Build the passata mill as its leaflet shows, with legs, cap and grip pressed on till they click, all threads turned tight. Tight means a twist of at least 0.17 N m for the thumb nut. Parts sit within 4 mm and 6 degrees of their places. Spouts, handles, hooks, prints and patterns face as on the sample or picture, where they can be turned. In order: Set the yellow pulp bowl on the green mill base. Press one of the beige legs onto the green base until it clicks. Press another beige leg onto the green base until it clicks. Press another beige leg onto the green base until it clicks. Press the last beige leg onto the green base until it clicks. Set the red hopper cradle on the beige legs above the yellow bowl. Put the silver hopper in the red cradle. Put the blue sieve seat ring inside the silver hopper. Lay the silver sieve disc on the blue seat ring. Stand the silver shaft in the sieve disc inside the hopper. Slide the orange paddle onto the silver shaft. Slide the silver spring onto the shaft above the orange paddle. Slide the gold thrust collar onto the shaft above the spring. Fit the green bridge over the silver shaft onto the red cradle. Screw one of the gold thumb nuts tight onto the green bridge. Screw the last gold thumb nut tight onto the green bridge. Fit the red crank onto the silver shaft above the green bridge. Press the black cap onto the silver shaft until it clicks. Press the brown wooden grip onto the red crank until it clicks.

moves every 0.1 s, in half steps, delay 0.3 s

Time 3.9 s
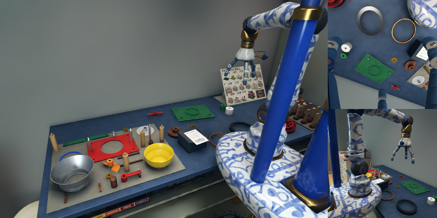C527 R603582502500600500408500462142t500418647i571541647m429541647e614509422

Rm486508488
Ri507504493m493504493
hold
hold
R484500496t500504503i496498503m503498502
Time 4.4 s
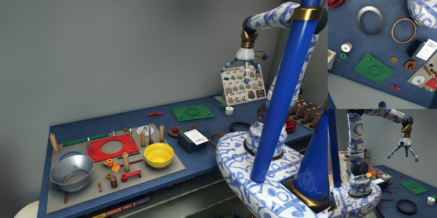C527 R603582502500600500408500462142t500392628i593554630m406554630e614509422

R462504492500498500500t500509508i491494507m509495506
R437514488t500512510i489493508m511494508
R419524484500498500500t500512509i489494508m511494508
R410532479500496500500t500513509i491495507m510494508
R410536475499496502500t500511508i490495508m510494508
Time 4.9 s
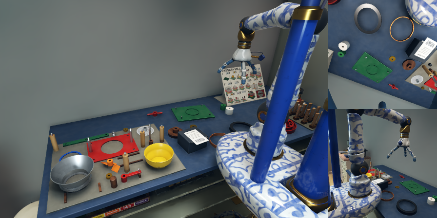C527 R597583501500600500408500461142t500396632i590552633m410552633e613509422

R410538470499496502500t500503501i494497503m506496503
R411540468t500514505i478487509m521488509
R413540467501496503500t500501501i497498502m502499502
R415540464t500508504i488493506m511494506
R416540462499496502500t500496500i507504498m493504498
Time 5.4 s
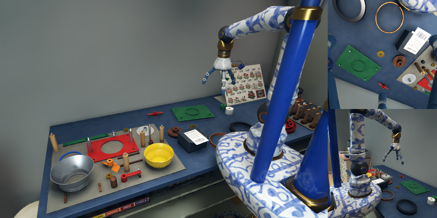C527 R572593494501600500409501458142t500411642i577544643m424544642e610509425

R417542460499496502500t500498499i505503498
R419542457
R421542453499496502500
R423544452
R424544450501496503500
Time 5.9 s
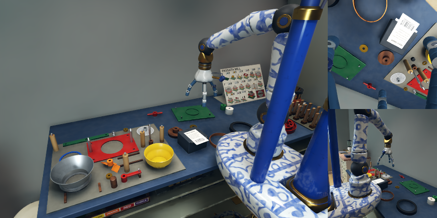C527 R549604484501600500411501455142t500414645i573542645m427542645e603510431

R426544447
R428544443499496502500
R430544444
R432544443499498502500
R435544438499496502500
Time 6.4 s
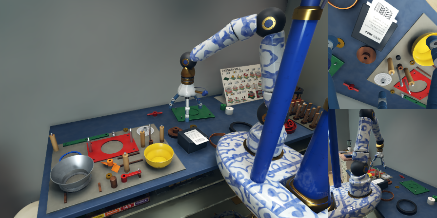C527 R528616469501600500412501452142t500413644i574543644m425543645e592512438

R436546436
R439546435501496503500
R439546434501496503500
R445544436499496502500
R454542445
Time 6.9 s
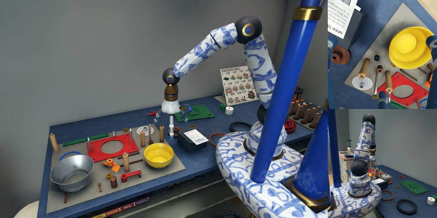C527 R509629452501600500414501450142t500413644i574543644m425543645e575518442

R469534460499498502500
R483522476
R491510491
hold
hold
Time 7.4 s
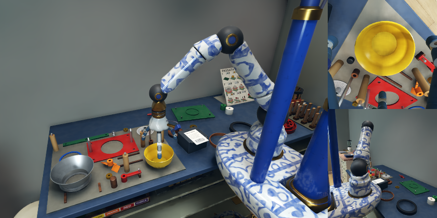C527 R497640438501600500415500447142t500413644i575543644m425543645e560526440

hold
hold
R504516500
R507534499502500501500
R503544499
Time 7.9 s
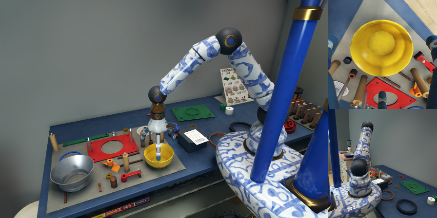C527 R496641437500600500415500447142t500413644i575543644m425543645e559527440

R500546500
R501538503
R502524501
R501512498
hold
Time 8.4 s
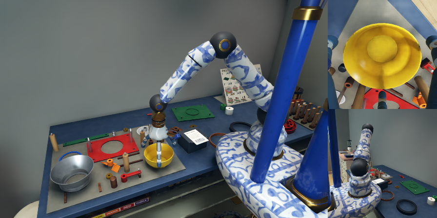C527 R497651437500600501415500447142t500413644i575543644m425543645e555531441

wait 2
Rt500507503i495497502m507496502
Rt500513503i490494502m512493502
hold
Rt500508501i491495501m508495501
Rm499501500
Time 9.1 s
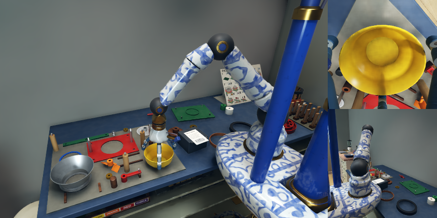C527 R497654437500600501415500447142t500414644i574543645m426543645e553532441

Rt500506500i495497500
Rt500499501i495497501m506496501
Rt500506503i486491503m517490503
Rt500513504i477485504m526485503
Rt500518503i476485503
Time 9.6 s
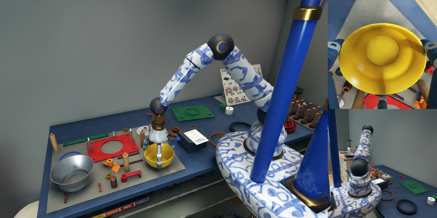C527 R497654437500600501415500447132t500426647i563537646m436537647e553532441

Rt500518503m522488502
hold
R500488500t500515503i477485502
R502470501i477484502
R504444506
R507418517
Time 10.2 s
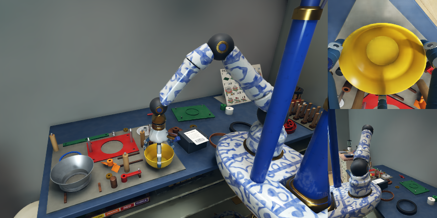C527 R497654437500600501415500447127t500427648i561536647m439535647e553532441

R514410534
R525416553i478484502m521487502
R532432570
R535448582
R538462589
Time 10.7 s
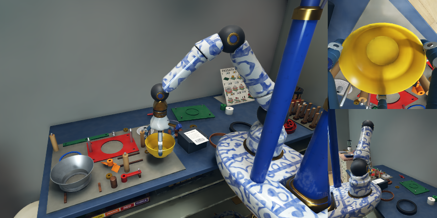C527 R498637441499600501415500447128t500426648i562535647m439535647e563524441

R541472592t501516503i478483502m520487502
R542482595
R542488595
R542494595t501516503i479482502
R542498595e509504522
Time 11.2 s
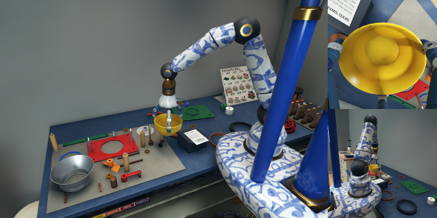C527 R509624464499600500415499447128t500426648i562535647m439535647e576518446

R542502595
R543506593t501516503m519487502
R543508596t501516503
R543512593t501516503i479482502
R543514593t502516503
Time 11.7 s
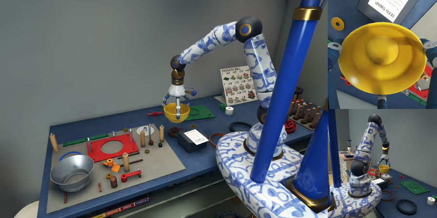C527 R520623490499600500415499447128t500426648i562534647m439534647e580519453

R543516593t502516503
R543520593t502517503m518487502
R541522592t502518503
R541524592t502518503i477484502m519490502
R542526591t502516503
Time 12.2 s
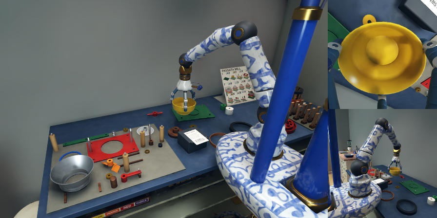C527 R532627517500600500415500447128t500425647i563533647m439533647e582524466

R540530590t502515503
R540534590t502515503i476485502
R538538584t502516503m519491502
R534540575t502516503
R527538558t502517503
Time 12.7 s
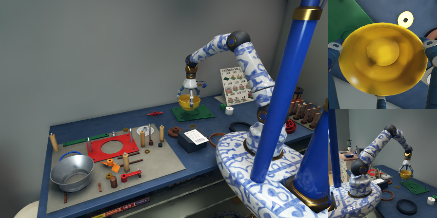C527 R543634542500600500415500447127t500426648i564531647m439532647e583535481

R515532537t502517503m518491502
R507520517t502517503
Rt502516503
Rt503516503
R498498499t503516503
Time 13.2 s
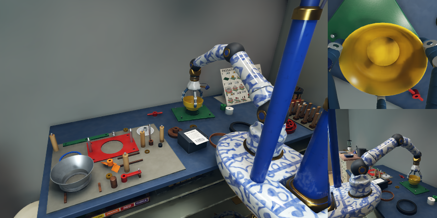C527 R552645561500600500415500447127t500426648i564532647m439532647e585550494

Rt503516503m518492502
R499504497501500498500t503516503
R500516496503500495500t503517503
R499522497503500495500t503517503m517492502
R498522499502500496500t503516503
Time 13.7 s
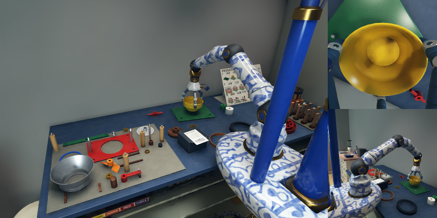C527 R552646561500600500415500447127t500426648i563532647m439532647e585550494

R501518498t503516503
R501512498t503516503
R500508500t503516503
Rt503516503
Rt503516503
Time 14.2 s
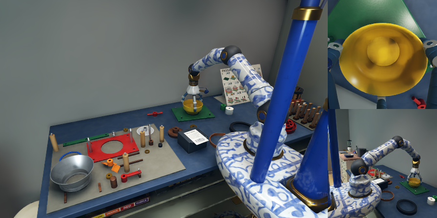C527 R552652561503600502415504447127t500426648i563532647m439532647e582552495

Rt503516503
Rt503516503
R501502498t502508502i488492503m509496502
Rt500499500i500500501m500500501
Ri501500500m499500500
Rt500499500i501500500m499501500
Rt500499500i501500500m499501500
Rt500498500i502501500m498501500
Rt500492499i507506500m491506500
Rt500490497i509508498m490508498
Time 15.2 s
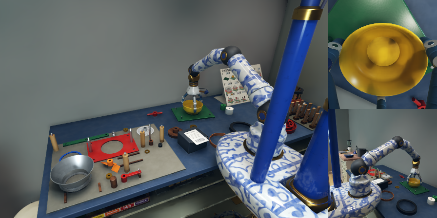C527 R552653561503600502415504447132t500424647i566534647m437534647e582553495

Rt500493498i506507498
hold
Rm499502499
Ri500501500
hold
hold
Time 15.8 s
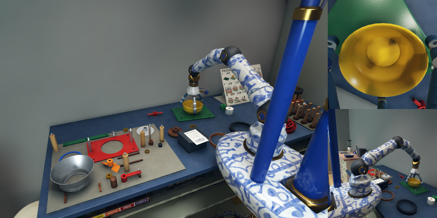C527 R552653561503600502415504447142t500414645i574542645m426542645e582553495

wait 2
R500494500
R500482500
R500468500
R500458500
R500458500
R500470500
R502482501
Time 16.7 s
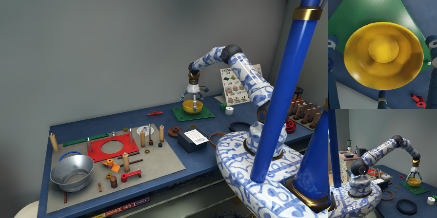C527 R552648561503600502415504447142t500414645i575543645m426543645e583551494

hold
R500498500
hold
hold
R495484488t500508502i493496502m506496502
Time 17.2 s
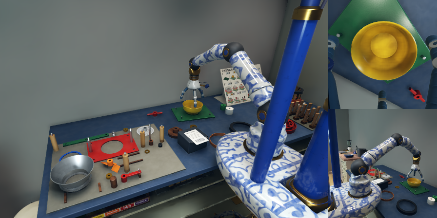C527 R552642561503600502415504447142t500414645i575543645m426543645e584548492

R486466475t500514502i488493502m511494502
R470452453t500513501
R458446436499500502500t500507500i490495500m510495500
R453444425t500507500i491495500m509495500
R450446421t500506500i491495500m509494500
R448452420t500506500i490494500m510494500
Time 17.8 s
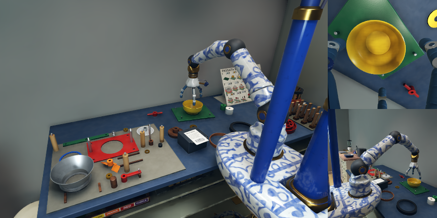C527 R548636555503600502415504447133t500426647i564537647m435537647e583543488

R448456417t500506500i490495500m510494500
R448460417497500501500t500507500i490495500m510495500
R446464417t500508500i490494500m510494500
R445470414t500508500i490494500m510494500
R444476411497500501500t500508500i490494500m510494500
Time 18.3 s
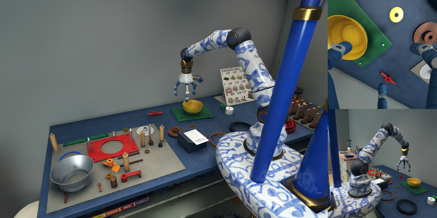C527 R534622533502600503415503447106t500435647i551529647m449530647e581529473

R444484411t500508500i490494500m510494500
R442492410t500509500i489494500m510494500
R443506413t500509500i489494500m511494500
R445520414497498501500t500511500i495497500m509495500e473500473
R448538420t500512500i495497500m505497500
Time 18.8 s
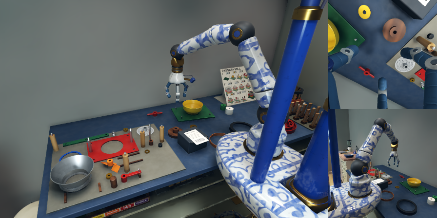C527 R519614509501600501415502447076t500447647i537521647m463521647e578523461

R454556427499500502500t500513500m503498500
R463568441t500503499i497498499m502499499
R472570457499500502500t500505498i492495497m508495497
R484558474t500503500i499499500m501500500
R491540487t500504499i497498499m503498499
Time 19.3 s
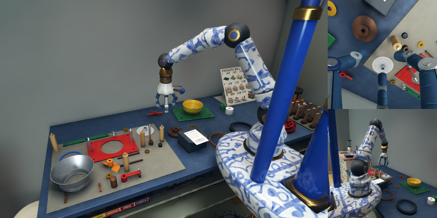C527 R504622486501600501416501447049t500464647i527516647m474515647e570524455

R496520494499500502500t500509498i491495497m509495497
Rt500501501i502501501m498501501
Rt500501500i499500500m501500500
Rt500498501i507504502m493504502
R500500500
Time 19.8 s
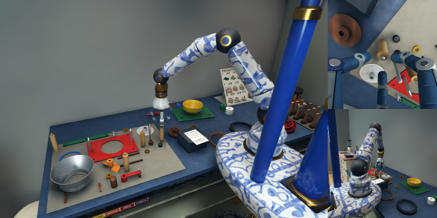C527 R499636479501600500416501447037t500470645i521512645m479512645e563529455

R501512498t500500501
R503526499
R503542499
R500552500
R500548500502500501500
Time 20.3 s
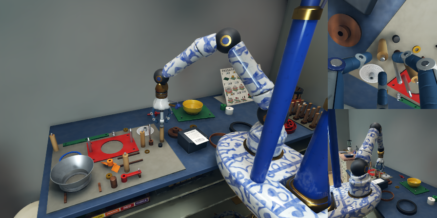C527 R500637479500600500415500447041t500471646i524514646m476514646e563529456

R502538501
R501526498
R500518500
R500508500
R500502500
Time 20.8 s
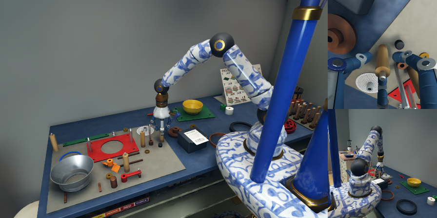C527 R500649479500600501415500447042t500471647i525515646m475514646e559534458

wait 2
Rt500503500i498499501m502499501
Rt500506500i496498501m503498501
Ri496498500m504498500
Rt500506500i495497500m505497500
Rt500506500i495497500m505497500
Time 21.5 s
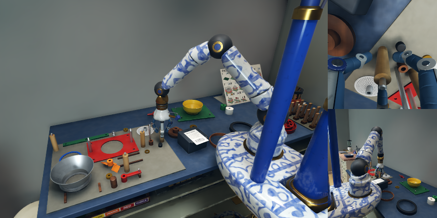C527 R500652479500600501416500447042t500471647i525515646m475514646e557535458

Rt500505500i495497500m505497500
Rt500506500i495497500m505497500
Rt500506500i495497500m505497500
Rt500501500i497498500m505497500
Rt500507496i490494495m510494495
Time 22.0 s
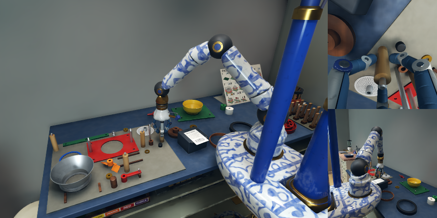C527 R500652479500600501416500447026t500481647i518511647m482511647e557535458

Rt500520488i475485482m525486482
Rt500531479i463479468m536479468
Rt500533477i461478464m538478465
Rt500532478m537479466
R500496500t500531479i462478465
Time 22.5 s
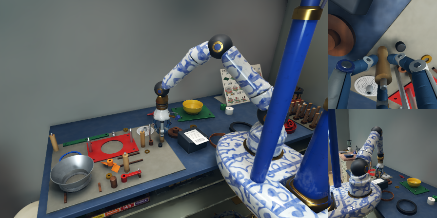C527 R500652479500600501416500447019t500484646i516509647m485509647e558535458

R500480500
R504462504
R519450525
R534448548
R549454567
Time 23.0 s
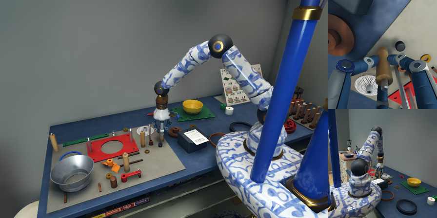C527 R500650479500600501415500447017t500485646i515509646m486508646e558534458

R557462578
R559468583
R561472587
R561476587
R563478588
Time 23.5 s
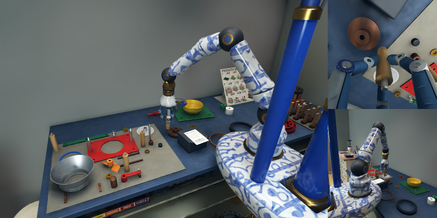C527 R510637493499600501415500447017t500485646i515509646m486508646e569528461

R561482587
R560484589
R560486589
R563488588
R563490588
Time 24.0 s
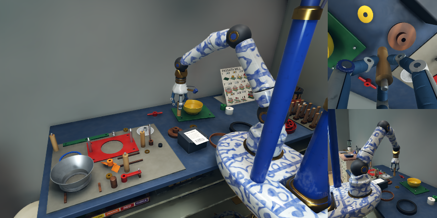C527 R525631515500600500416500447017t500485646i515509646m486508646e579527469

R563492588e515524537
R561494587
R561498587
R565500589
R563504588
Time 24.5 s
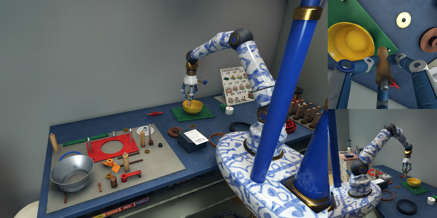C527 R544628542500600500415500447017t500485645i515509646m486508646e585533479

R562508590
R561514587
R558524581
R550532570
R532534548
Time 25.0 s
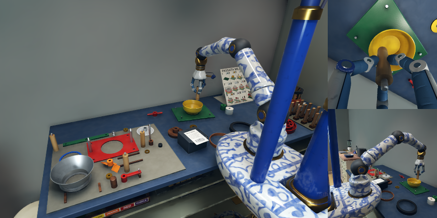C527 R562628567500600500415500447017t500485645i515509646m486508646e591546493

R516528526
R506514510
hold
Rt500530480i462477464
hold
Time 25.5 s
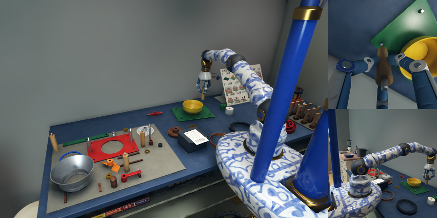C527 R573636583500600500416500446017t500485645i515509646m486508646e593566504

hold
R500500500
R500508500
R500520500497500501500
R500532500496500503500
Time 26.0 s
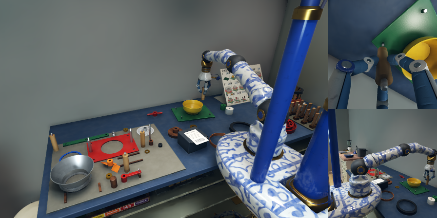C527 R573637583500600500415500447017t500485646i515509646m486508646e594566504

R499542502496500503500
R500538500
R498528499
R500518500
R500516500
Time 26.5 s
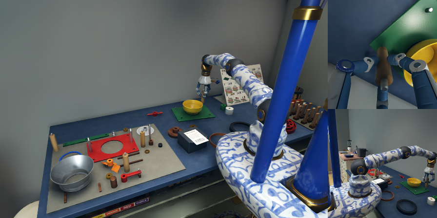C527 R573644583499600498415498447017t500485646i515509646m486508646e594571506

R500516500
R500514500
R500510500
hold
hold
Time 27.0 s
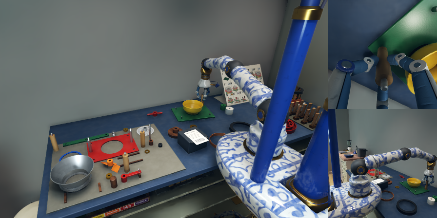C527 R573650583499600498415498447017t500485646i515509646m486508646e594573507

hold
R500508500
R500514500
R500518500
R500522500
R500526500t500531479i462478466
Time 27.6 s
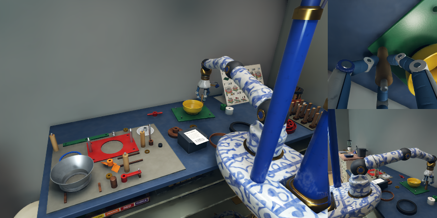C527 R573651583499600498415498447017t500485646i515509646m486508646e594574507

R500530500
hold
hold
R498520499
R500512500
R500506500
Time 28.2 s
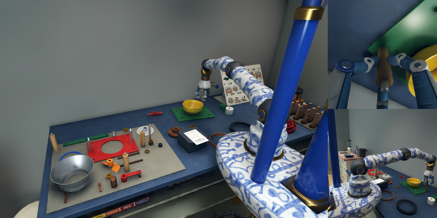C527 R573651583498600499415498447017t500486645i515509646m486509645e594574507

R500502500
R500500500
hold
hold
Rt500517491i478487486m521487486
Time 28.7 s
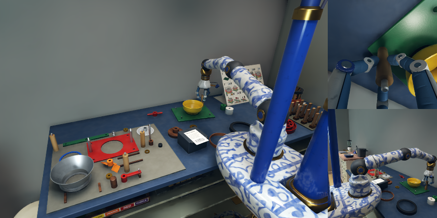C527 R573651583499600498415498447017t500485645i515509646m486509646e594574507

Rt500501500i499500500m501500500
Rt500499500i501500500m499500500
Rt500498500i501500500m499500500
Rt500498499i501500499m499500499
Rt500498499i501501499m499501499
Rt500490500i507504500m492505500
Rt500489501i509505500m490506500
Ri507503501m493504501
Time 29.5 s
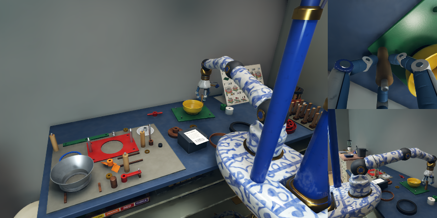C527 R573651583499600498415498447022t500482646i518511646m483510646e594574507

hold
R500490500
R500470500
R500446500i499500500
R500426500
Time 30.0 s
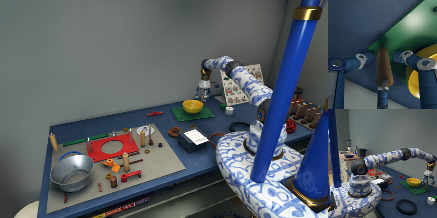C527 R573651583499600498415498447042t500471646i526515647m475515646e594574507

R493422492500502500500
R484436478
R468448461500504500500
R451460442498506499500
R440466427498506499500
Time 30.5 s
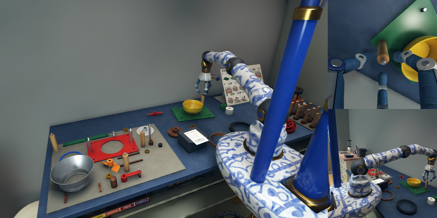C527 R572636583498600498415498447042t500471646i525515647m475515646e594568505

R433472424500506500500
R433478424500506500500
R436480423498506499500
R434484422498508499500
R432486421497508501500
